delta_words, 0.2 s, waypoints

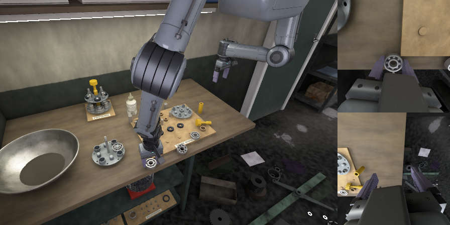R 360 517 1098, 0 100 0, 77 0 64, 94. L -55 680 532, -3 99 10, 94 0 33, 51. Base. Camera 1519, 2 60 80, 100 -4 0

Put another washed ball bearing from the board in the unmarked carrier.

L up 2 tipaway 0 close 10 B500500500
